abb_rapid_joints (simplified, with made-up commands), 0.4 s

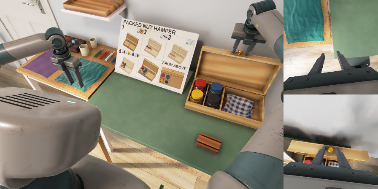R joints 102 33 -94 58 -96 75 -150, 872 -341 1023, 42 -4 -90, -8 -100 0, 45. L joints 99 66 -95 112 94 -91 41, 535 403 919, 0 0 -100, -8 -100 0, 52. Torso joints 624. Base. Camera 28 -169 1569, 61 26 -75, 33 -94 -5
T_ROB_R: MoveAbsJ [101.8,32.7,-94.2,57.6,-95.7,75.1,-149.7], v10, fine, tool0;
T_ROB_R: g_MoveTo 45.2;
T_ROB_L: MoveAbsJ [99.4,66.5,-95.5,111.8,94.4,-91.1,40.7], v10, fine, tool0;
T_ROB_L: g_MoveTo 51.7;
Set_torso [624.2];
Set_base [0.0,0.0,0.0];

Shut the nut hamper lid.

T_ROB_R: MoveAbsJ [101.9,32.9,-94.2,58.2,-95.7,75.3,-149.3], v10, fine, tool0;
T_ROB_R: g_MoveTo 0.0;
Set_base [0.0,-0.1,0.0];
